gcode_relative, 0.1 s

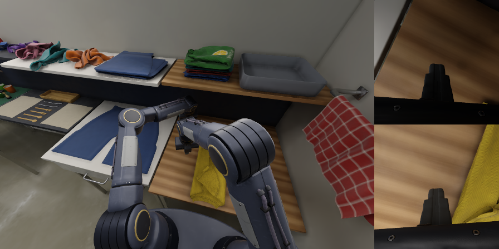R 435 122 851, 9 3 -100, 37 -93 0, 0. L 692 183 825, 35 13 -93, 37 -93 1, 0. Base. Head 14 46. Camera 52 21 1468, 67 17 -72, 25 -97 0

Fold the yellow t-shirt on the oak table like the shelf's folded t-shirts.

T1 G91 G1 X0.2 Y-0.3 Z0.2 A-0.1 B0.1 C0.5 S15.0
T2 G91 G1 X-0.9 Y-3.7 Z0.9 A0.3 B0.7 C-3.0 S15.0
